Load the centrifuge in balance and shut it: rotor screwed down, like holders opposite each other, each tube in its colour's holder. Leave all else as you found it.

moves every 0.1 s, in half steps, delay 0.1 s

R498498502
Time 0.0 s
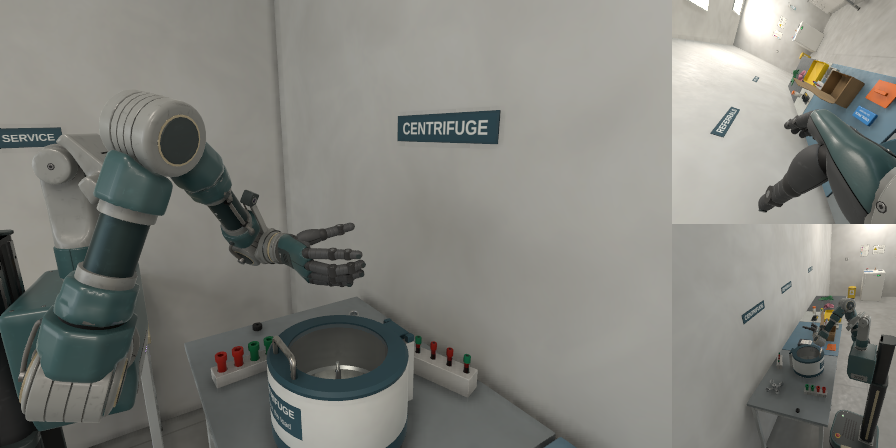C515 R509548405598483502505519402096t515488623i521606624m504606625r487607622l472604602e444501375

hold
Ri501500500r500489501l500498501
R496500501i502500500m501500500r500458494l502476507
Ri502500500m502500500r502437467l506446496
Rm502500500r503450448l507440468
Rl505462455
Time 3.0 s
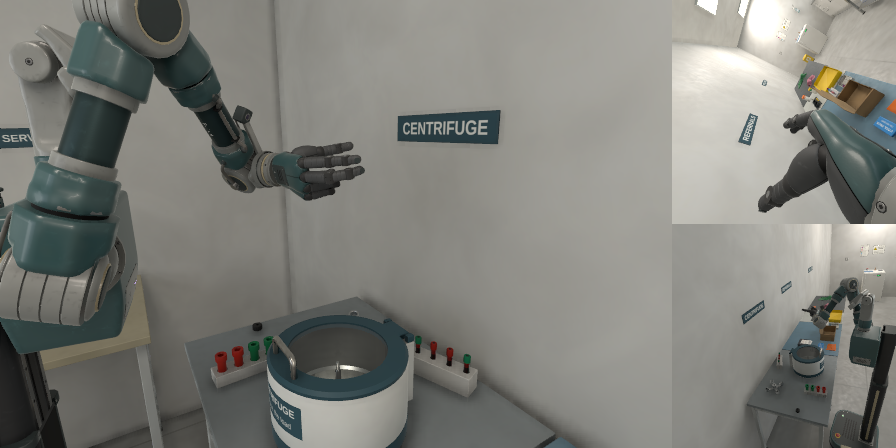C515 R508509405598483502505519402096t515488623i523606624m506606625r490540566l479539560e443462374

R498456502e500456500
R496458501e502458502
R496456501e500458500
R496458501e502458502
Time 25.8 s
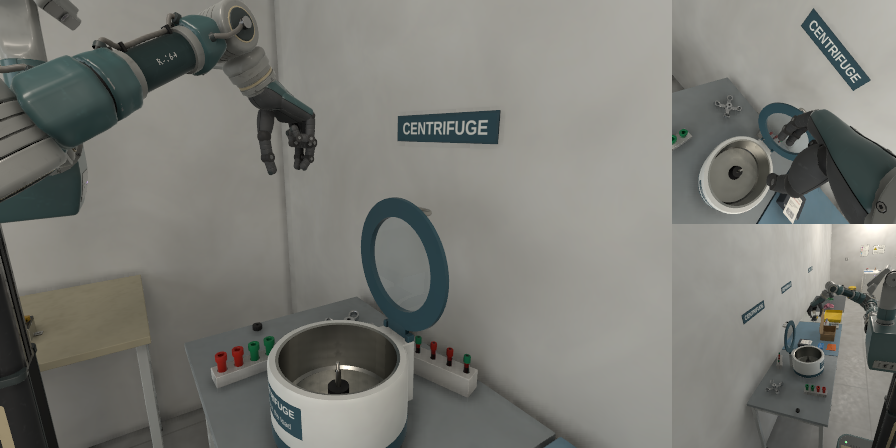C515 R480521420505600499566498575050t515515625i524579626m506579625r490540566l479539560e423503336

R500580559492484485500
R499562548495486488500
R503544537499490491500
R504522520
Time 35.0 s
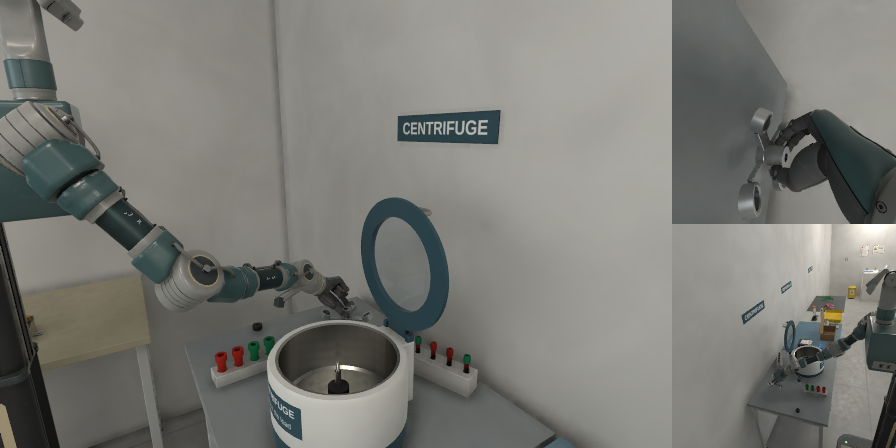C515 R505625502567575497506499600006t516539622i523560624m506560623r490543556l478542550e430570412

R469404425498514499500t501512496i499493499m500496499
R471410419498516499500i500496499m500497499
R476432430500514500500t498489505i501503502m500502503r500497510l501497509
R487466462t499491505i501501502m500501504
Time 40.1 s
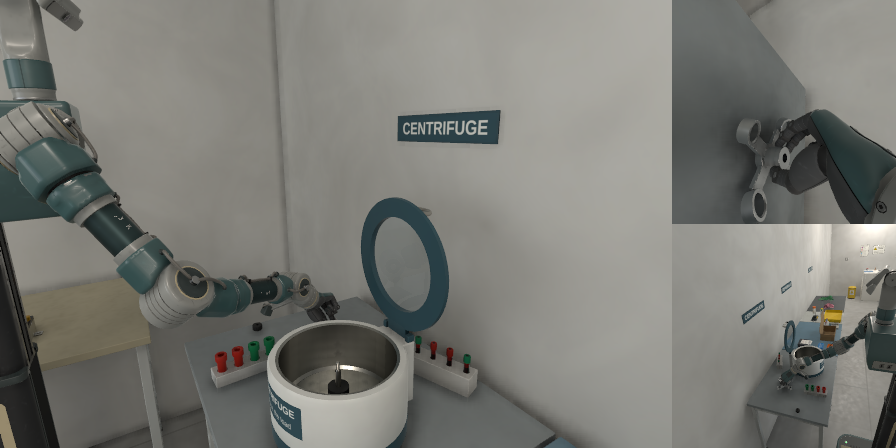C515 R496635493550587498504500600025t515525624i524565626m506565625r490540559l479539554e430570403

R493390481500514500500t502523493i498487496r500501498l500501498
R493380468500522500500t502526492i498486495m500488495
R491384449500526500500t503527491i498485495r499501498l500501499
R495394431500528500500r499501499l500501499
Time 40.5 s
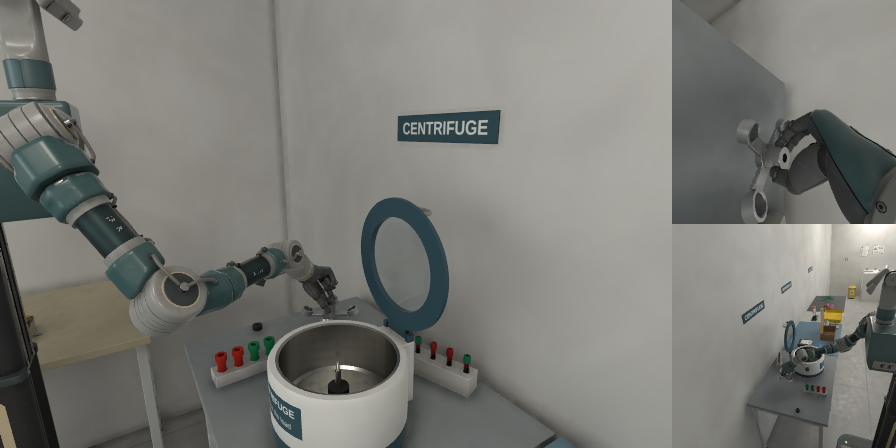C515 R494611486549587492518500598025t515525624i524564625m507565625r490541557l479540552e430569393

R496410413498530499500
R498424399498530499500
R498444388500530500500r500502499
R502462381500530500500
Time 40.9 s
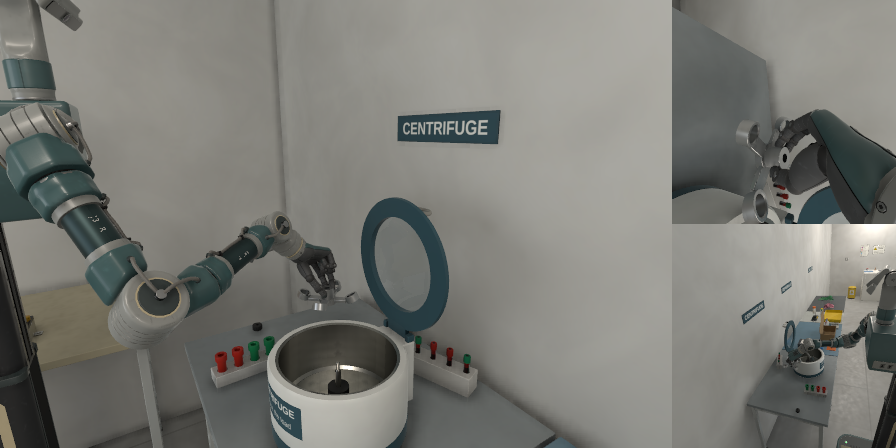C515 R494595465546587482538499593024t515525624i524564625m507565625r490542557l478541551e427565378

R504480375498530499500
R508492375498530499500
R510508375497528501500
R513520380497524501500
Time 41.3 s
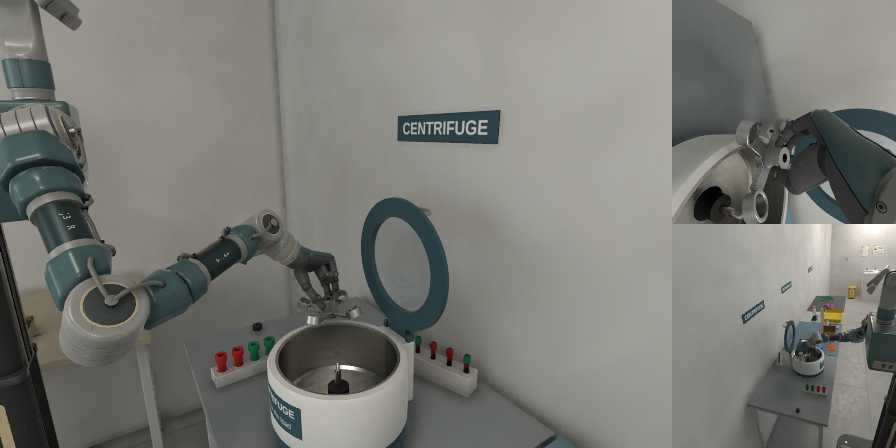C515 R496594439541587472556500583024t515525624i524564625m507565625r490543556l478541551e421559361

R514528395498518499500
R514530414500512500500
R510526440500506500500
R508518463
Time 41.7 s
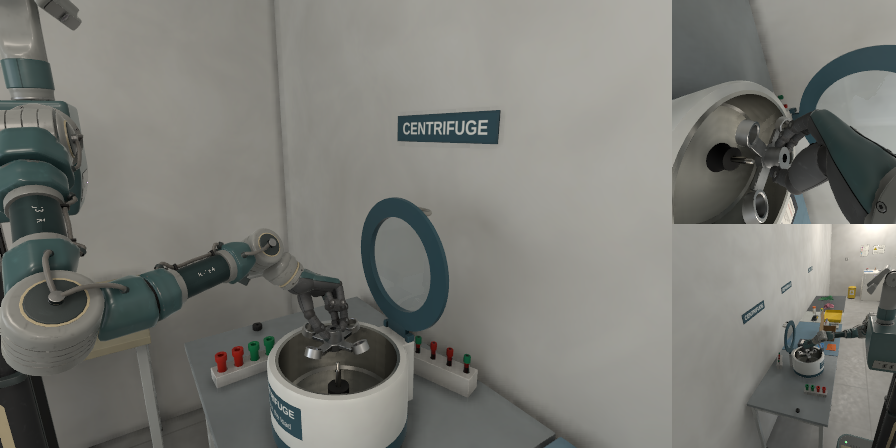C515 R499600420538587468564500577024t515525624i524564625m507565625r490543556l478541551e415553351

R503508484
R499502496
hold
R496498501
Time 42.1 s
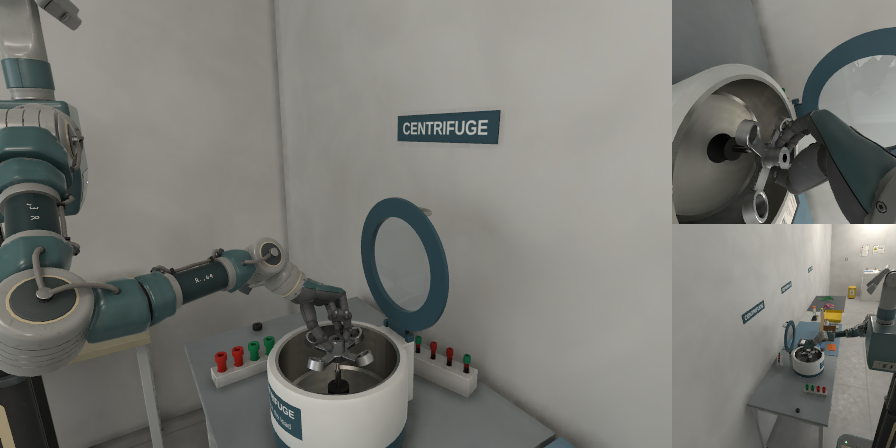C515 R500602417538587468564500577024t515525624i524564625m507565625r490543556l478541551e415552350

R495500503
R498506508504500501500
R500514515507500504500
R500520513
R498522506503500503500
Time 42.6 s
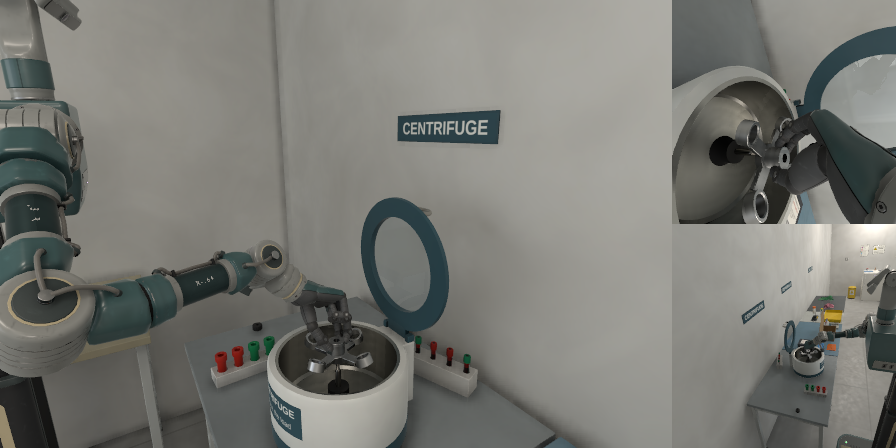C515 R500604419536589471564499577024t515525624i524564625m507565625r490543556l478541551e415554352

R497524501
R496522499
R496522501
R496524501
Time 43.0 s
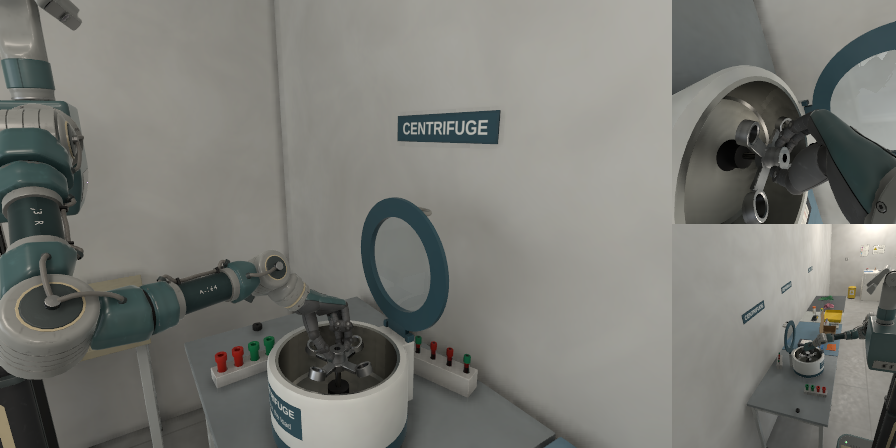C515 R500609419535589472564499577024t515525624i524564625m507565625r490543556l478541551e414556353

R497530501
R497534501
R497530501
R496524501
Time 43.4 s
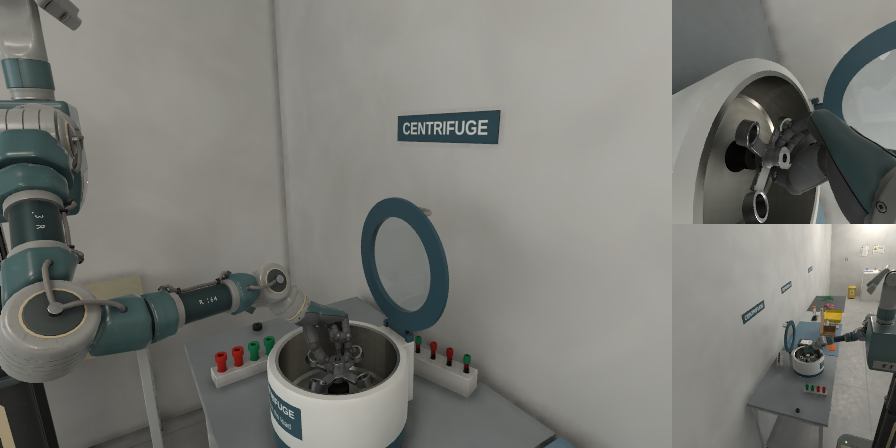C515 R500616419535589471564499577024t515525624i524564625m507565625r490543556l478541551e413559355

R496518501
R497512501
hold
hold
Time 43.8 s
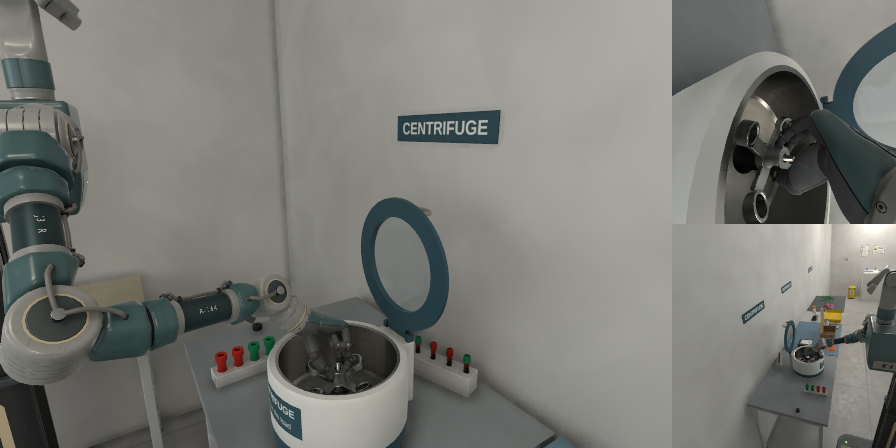C515 R500620420535589472564499577024t515525624i524564625m507565625r490543556l478541551e412560356

Rt503521494i498489497m499490496
Rt501507499i499496499m500497499
Rt500499500i500501500m500501500
Rt500499500i500501500m500501500
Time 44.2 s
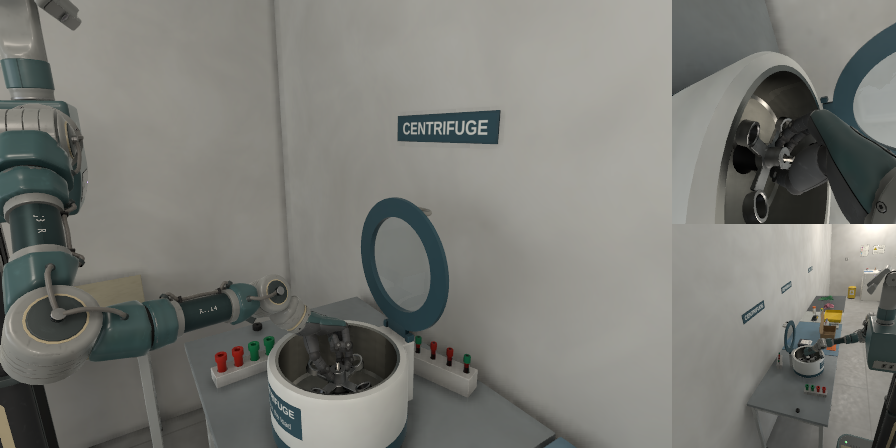C515 R500620420535589472564499577027t515524624i524565626m507566625r490543556l478541551e412560356

Rt500499500i500502500m500502500
Rt500498500i500502500m500502500
Rt501495500i500507500m500506500r500499501l500499501
R497494501t501490500i500512500m500511500r500500503l501498503
R497478501t500493500i500511500m500510500r500499504l500498505
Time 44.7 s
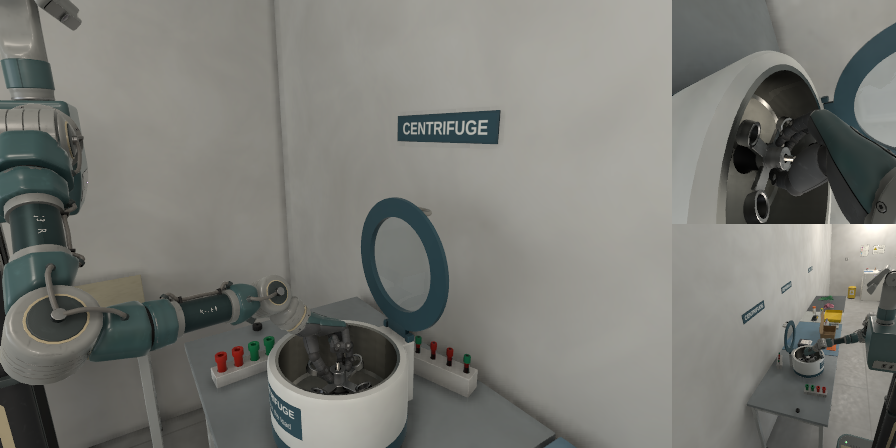C515 R500620419535589472564499577036t515520624i524571626m507571625r490542557l478541552e412560356

R497460501r500497504
R497454503r500498505l500500502
R495458503r500499505l501500502
R497474503
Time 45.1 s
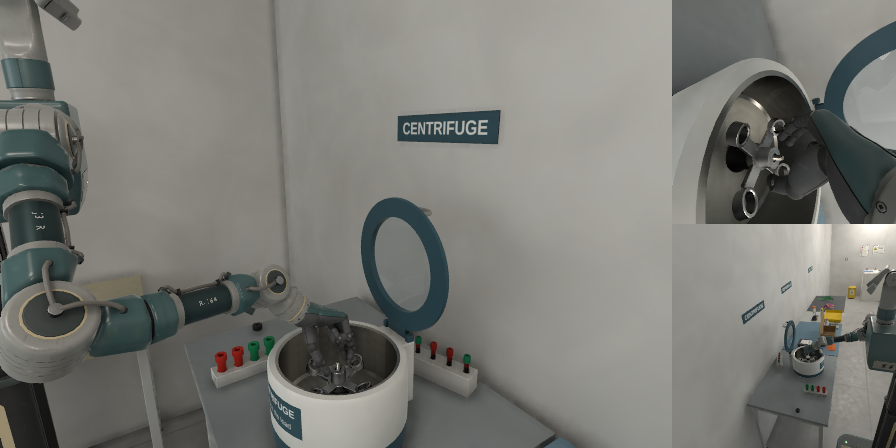C515 R500613420535589472564499577051t515514624i524579626m507579625r490540563l478539556e413557353

Rr500500502l500500502
Rr500500501l500500502
Rr500500501
hold
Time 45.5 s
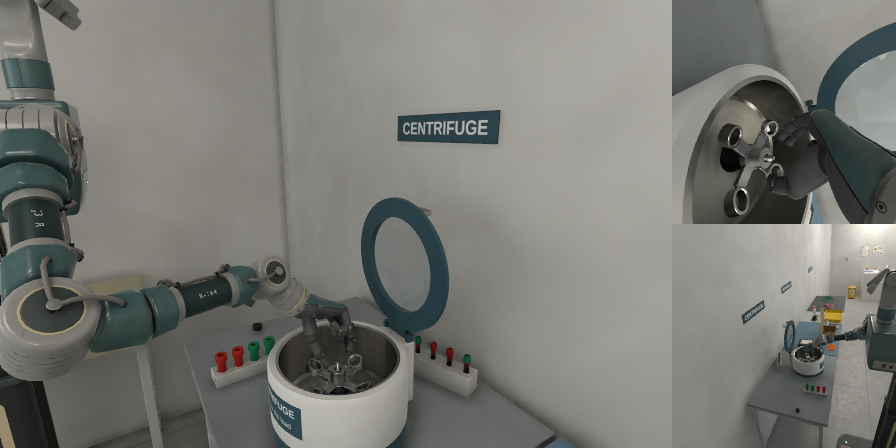C515 R500611420535589472564499577051t515514624i524579626m507579625r490540566l478539559e414557353

Rt500498501i499504501m499496498
Rt500490501i496513501m498480488
Rt500481500i494520499m499467468
Rt500478498i494520497m500473459
Ri495513497m501486468
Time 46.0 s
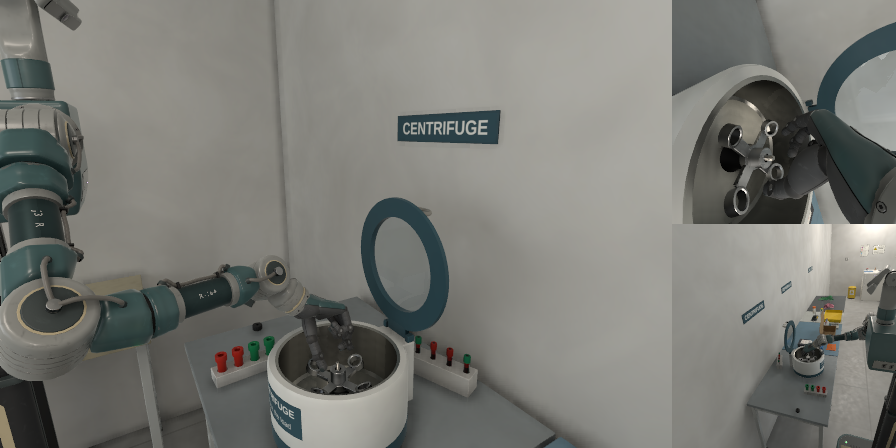C515 R500611420535589472564499577063t515496625i518600625m505547594r490540566l478539559e414557353

Rm501497482
Rm501499492
hold
Rm500500498
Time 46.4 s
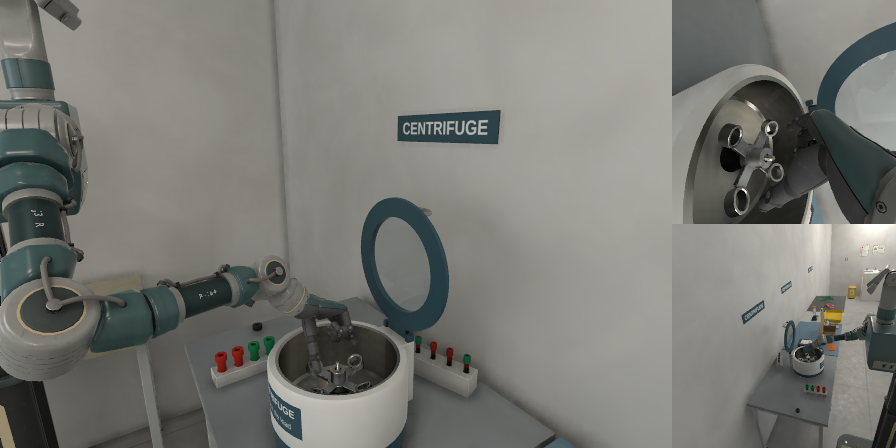C515 R500611420535589472564499577072t515488623i515606624m506543575r490540566l478539559e414557353

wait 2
R490488512t501508501i500489502
R479476527t501511501i500484502
R466466548501500503500t500513501i499484501
R454462567505498506500t500512500i500488500
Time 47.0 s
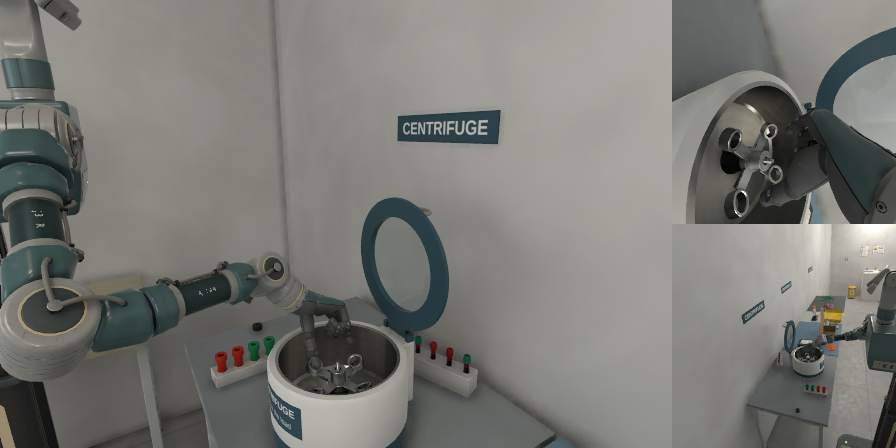C515 R497608423535589472564499577056t515497624i515593626m506543574r490540566l478539559e414558355

R443466587508494513500t500512500i500488500
R435474601511492518500t500512500i500494500
R433488607514492521500t500505500i500495500
R432500609514492523500t500504500i500497500
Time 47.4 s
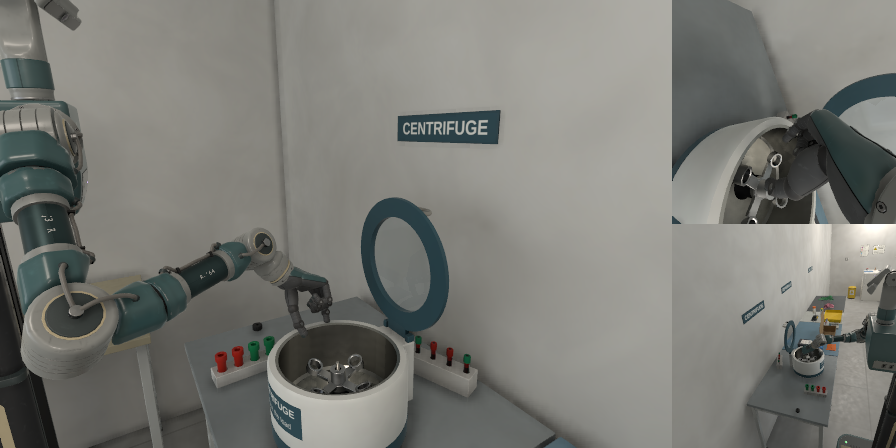C515 R485602442527594479561500579035t515512625i515580625m506543574r490540566l478539559e417564364

R433512607516490524500t500503500
R433522605516490524500t500503500
R432532602516490524500i500496500
R432538602516490524500t501510499i501488499m500500498r500500498l501500499
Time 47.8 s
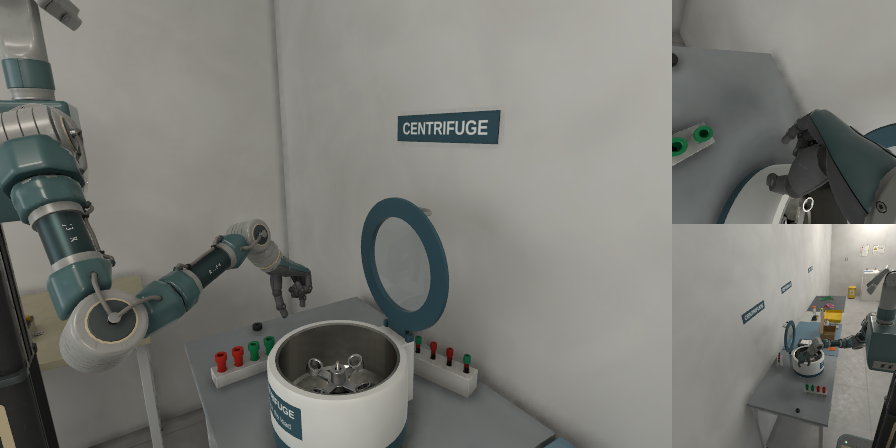C515 R471605464511599490555502583031t515515624i515578626m506543574r490540566l478539559e417572377

R433544598516490524500t500501500i500501500m500500501r500500501l500500501
R436550597516492524500i500504500m500500501r500500501l500500501
R437558593516492524500m500500501r500500501
R438562591516490522500
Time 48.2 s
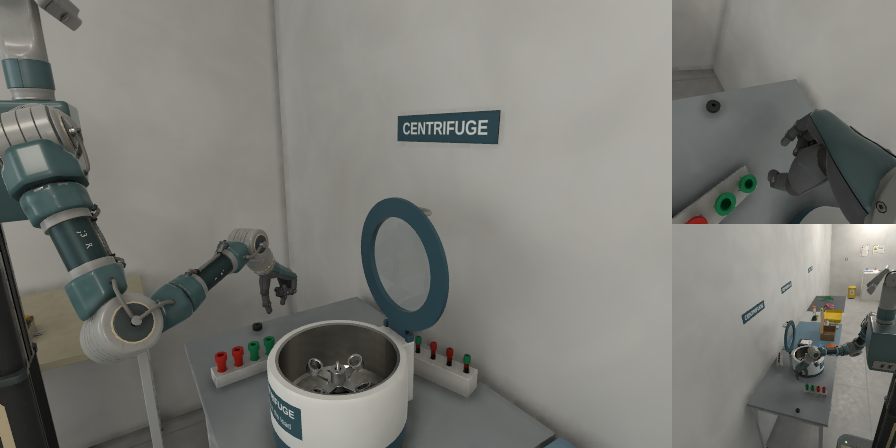C515 R457615486494600501549502587028t515517624i515576625m506543575r490540566l478539560e413578391

R437566587514490521500
R438568583513492519500
R444566572508496513500
R450560560506498508500
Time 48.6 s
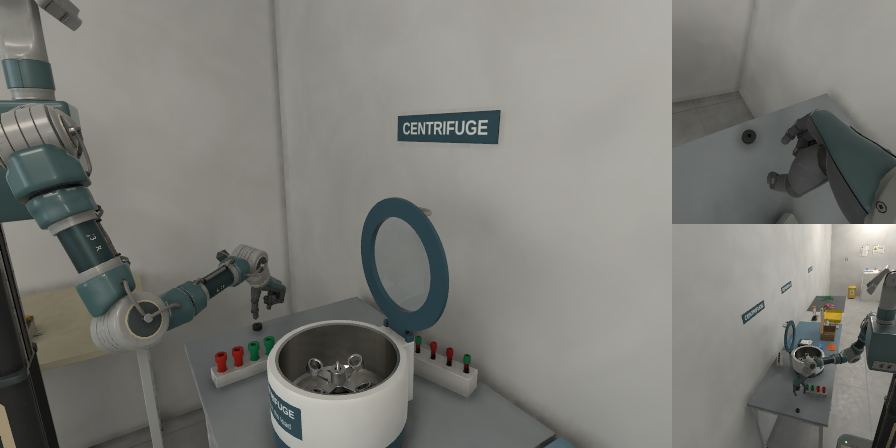C515 R444629504479597509543501590029t515516624i515577625m506543574r490540566l478539560e409582404

R464544541e490504532
R477528526e506498514
R490512512e511496504
hold
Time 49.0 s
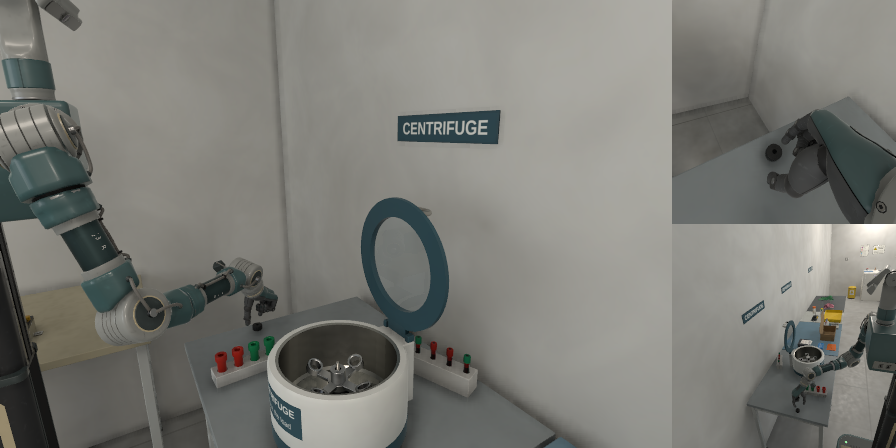C515 R437637512476597511543500591029t515516624i515577625m506543574r490540566l478539560e409582408

hold
hold
R501510511
R504520520
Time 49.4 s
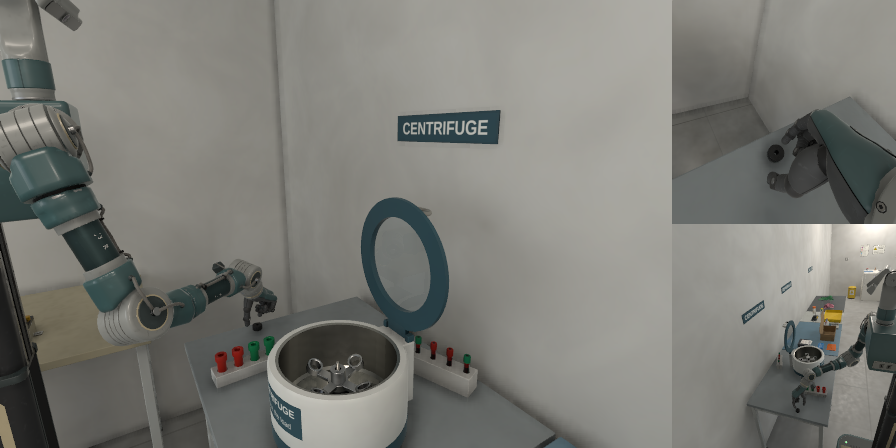C515 R438637512477597511543500590029t515516624i515577625m506543574r490540566l478539560e409582409

R504530522
R503534516t500504500i500497500
R499530508t500507500i500495500
R499524504
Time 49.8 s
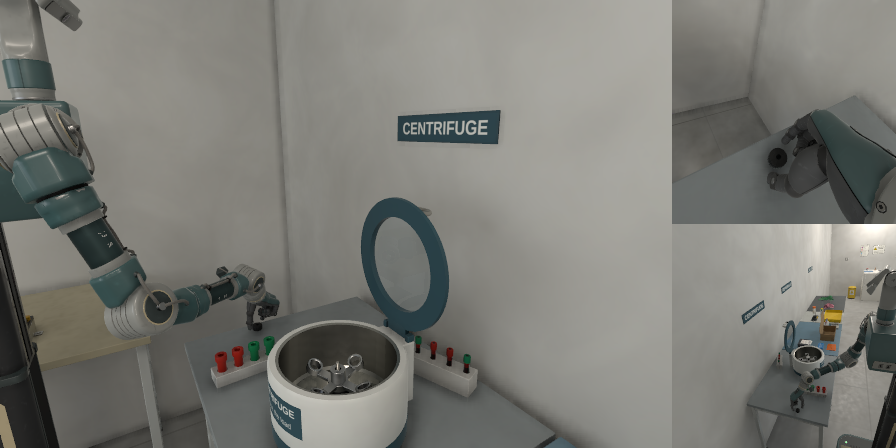C515 R439644516476597511543500590026t515518625i515576625m506543574r490540566l478539560e409582414

R496514501t500505500i500495500
Rt500504500i500495500
Rt500504500i500495500
Rt500504500i500495500
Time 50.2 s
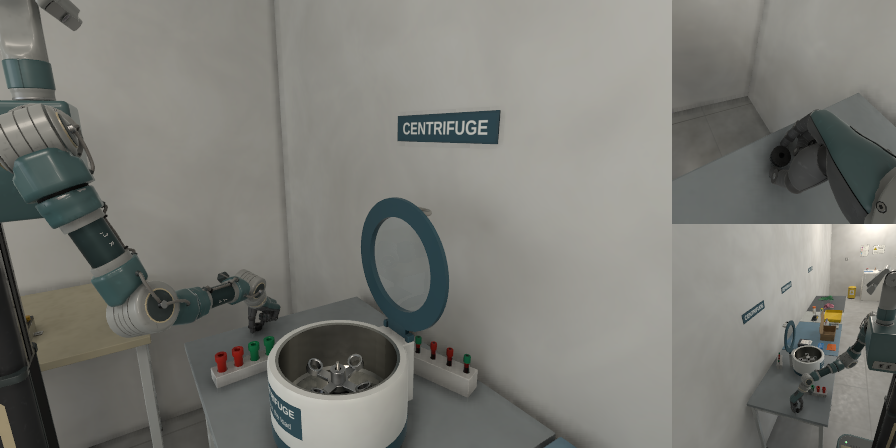C515 R439646516477597511543500590017t515525625i516569625m506543574r490540566l478539560e409582414

Rt500505500i500495500
Rt500503499i500497499r500500499
Rt500507498i500493498m500500498r500500497l501500498
Rt500512497i501489497m500500497
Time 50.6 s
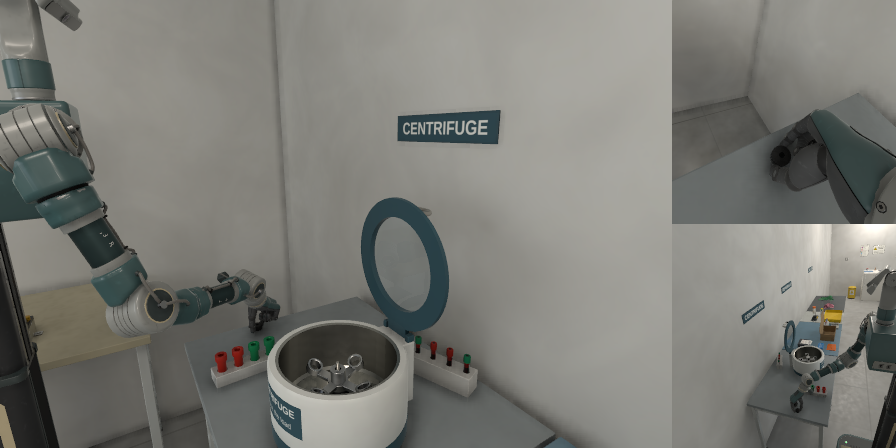C515 R439646516477597511543500590014t515526625i515568626m506543574r490540566l478539560e409582414

Rm500500497r500500497l501501497
Rt501512497i502488497m500500497r500500497
Rm500500497r500500497l501500497
Rm500500497r500500497l500500498
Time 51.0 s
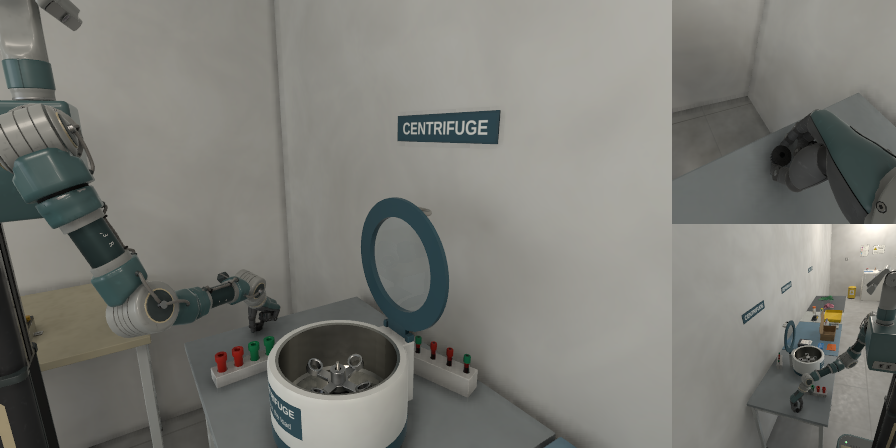C515 R439646516477597511543500590013t515528624i515567625m506544570r490540562l479540556e409582414

R498498499
R499488497m500500497r500501497l500500498
R500474494
R509458480m500500497r500501497l500501498
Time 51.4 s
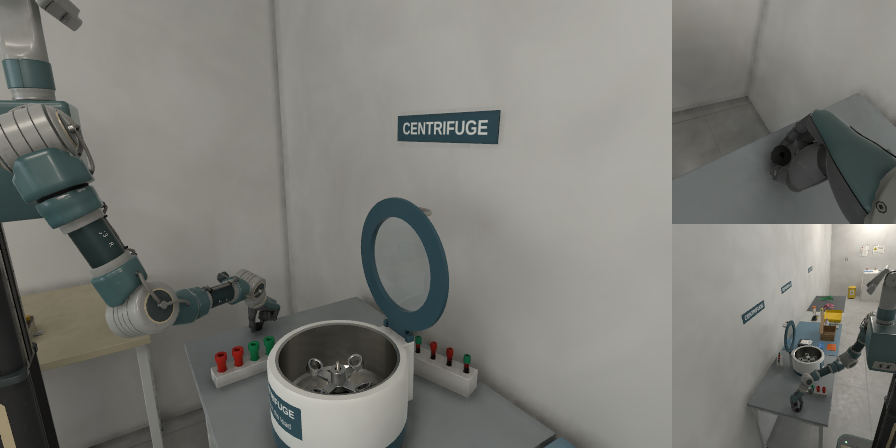C515 R439645516477597511543500590013t515528624i515567625m506544567r490541559l479540554e409582413

R516448461
R529436440500502500500m500501498r499501499l500501498
R541426425500504500500
R548424415500508500500
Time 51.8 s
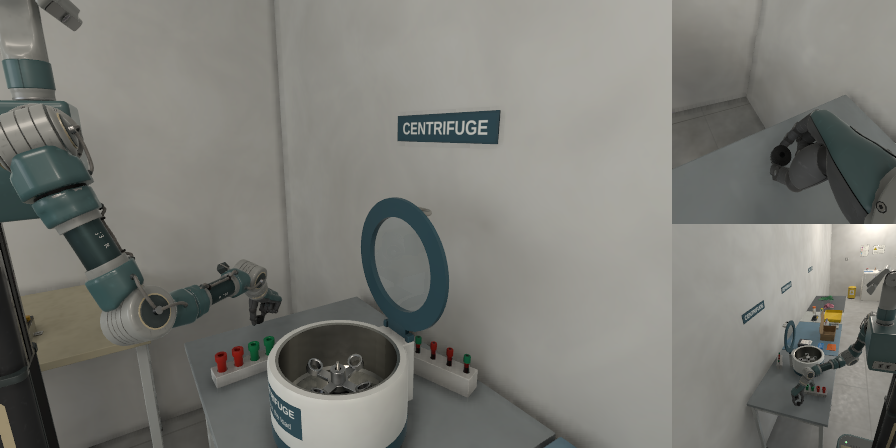C515 R444633506477597511544500590013t515528624i515567625m506544564r490541557l478541552e412580401

R552426409500508500500m500501499r500501499l500501499
R554430408500508500500
R557434407499508502500
R558440403499510502500
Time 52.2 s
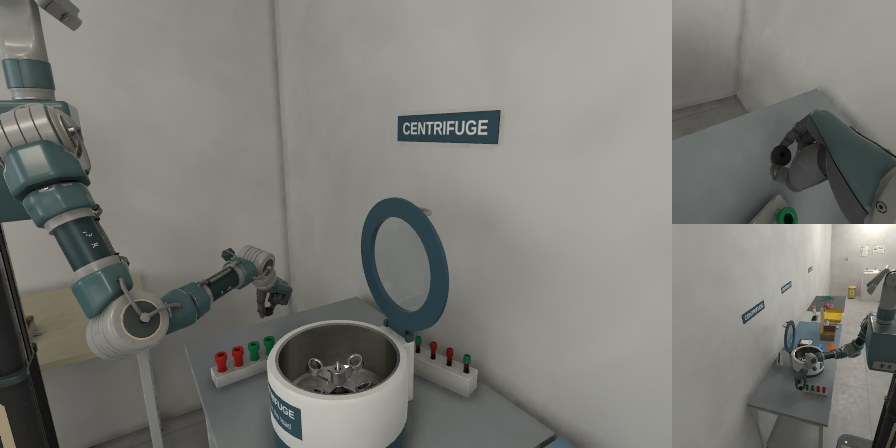C515 R455618487478597513549499587014t515528624i515567625m506545563r490542556l478542550e417574384

R559444401500510500500
R560448402500510500500
R563454400498508499500
R565460399498508499500
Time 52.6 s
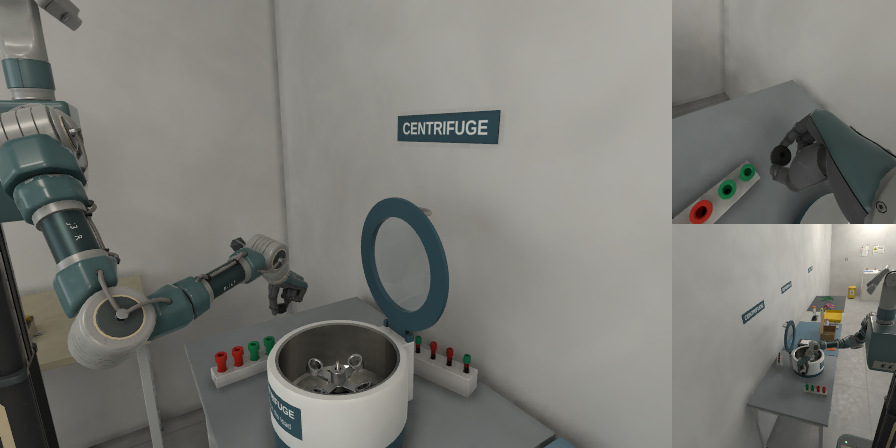C515 R468607466478596515555500583014t515528624i515567625m506545563r490542556l478542550e420564368

R566466397500510500500
R567476395500510500500
R567486393500508500500
R569498396500508500500
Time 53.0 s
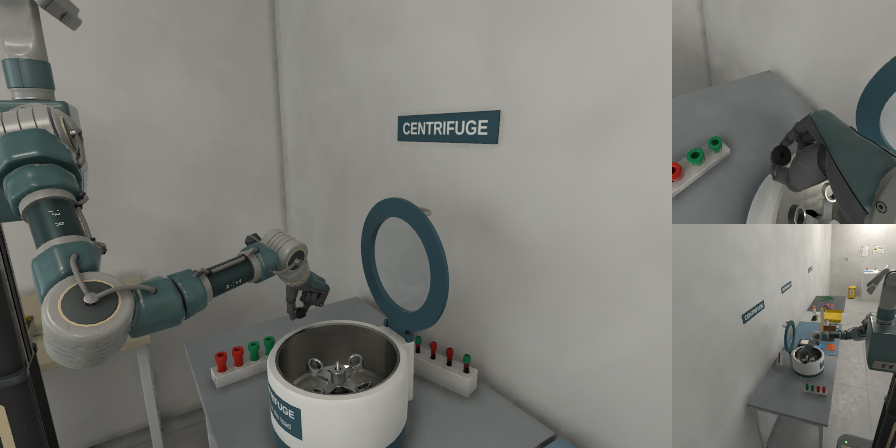C515 R483601444479597516560500580014t515528624i515567625m506545563r490542556l478542550e421555357

R567510400498508499500
R559522412
R550528428498502499500
R535526450500502500500
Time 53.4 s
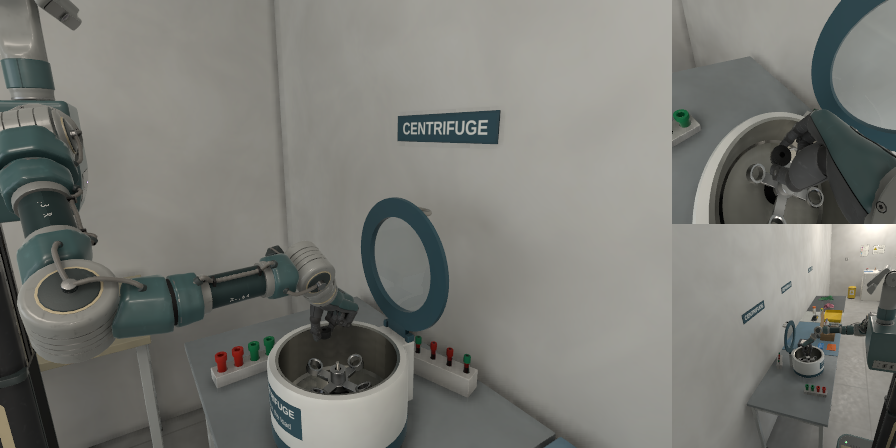C515 R497604424480597516564500577014t515528624i515567625m506545563r490542556l478542550e422551355

R520518469
R506508487
R499502497
hold
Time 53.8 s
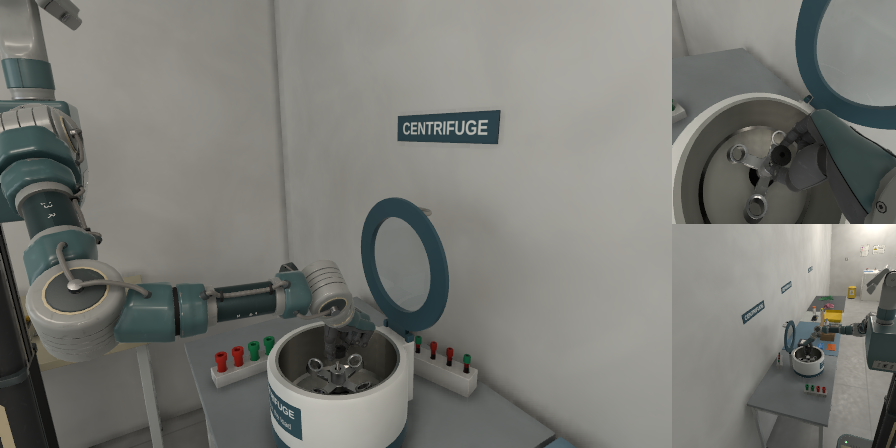C515 R501608418480596517564500577014t515528624i515567625m506545563r490542556l478542550e423552356

hold
R497500501
R497504501
R496506501
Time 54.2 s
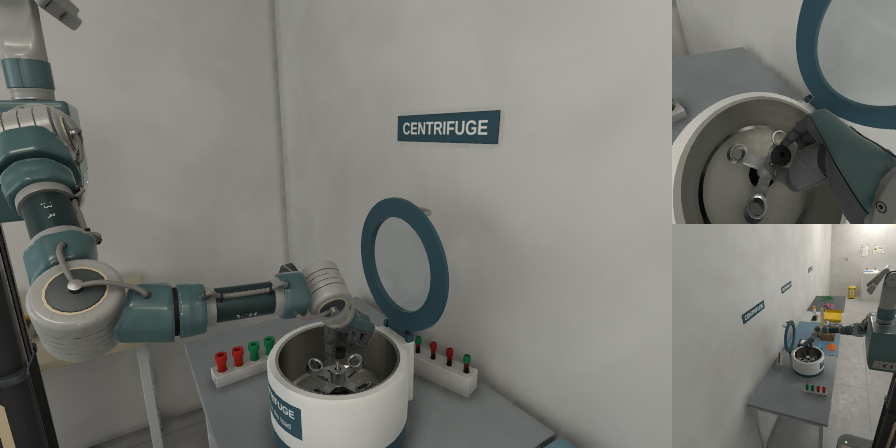C515 R501608418480597517564500577014t515528624i515567625m506545563r490542556l478542550e423552356

R496508501
R496510501
R496510501
R496508501
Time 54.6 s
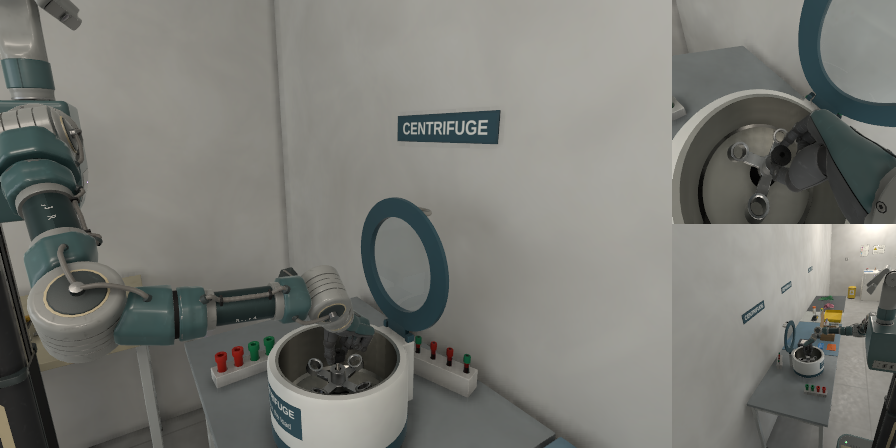C515 R501610418480597517564500577014t515528624i515567625m506545563r490542556l478542550e423553357

R497508501
R497508501
R497508501
R496508501
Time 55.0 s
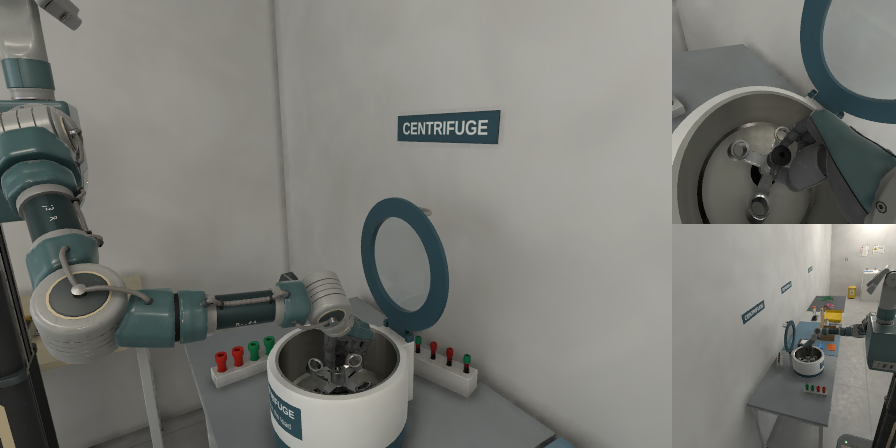C515 R501612418480597517564500577014t515528624i515567625m506545563r490542556l478542550e423554357

R496508501
hold
R497502501
R497498501
hold
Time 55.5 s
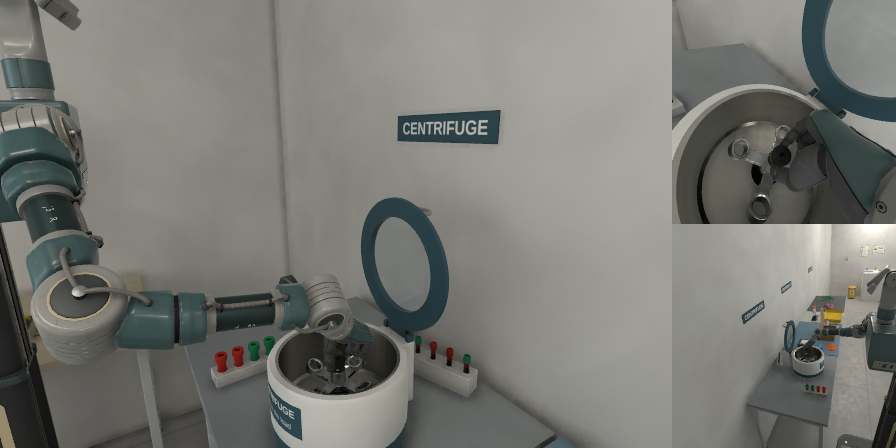C515 R501613418480597517564500577014t515527624i515567625m506545563r490542556l478542550e423555358

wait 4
Rt500506499i501493499
Rt500501500i500499500
Rt500499500i500501500
R498498499t500499500i500502500
Rt500498500i500502500
Rt500497500i500502500
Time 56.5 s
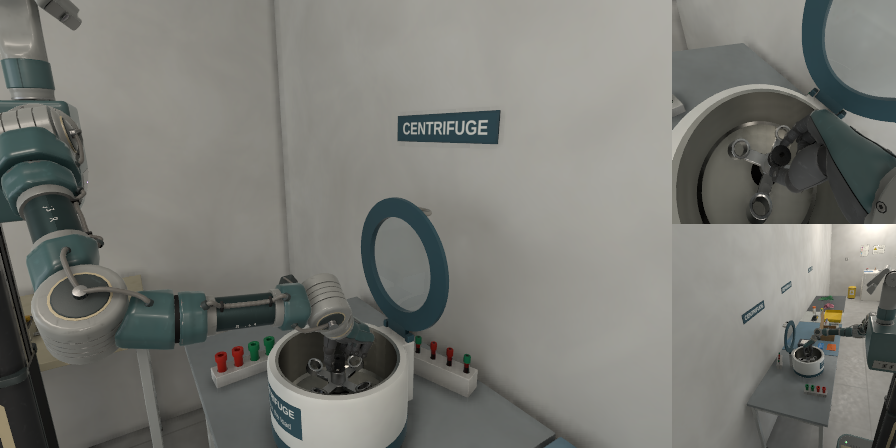C515 R501613418480597517564500577017t515525625i515569626m506545563r490542556l478542550e423554358

R495496503492500498500t500492500i500507500m500499504r500498502l500499501
R495494503483498493500t500490500i500509500m500500506r500498506l501498505
R492494504473498487500m500500506l500498504
R492496506467498485500m500500506l500500504
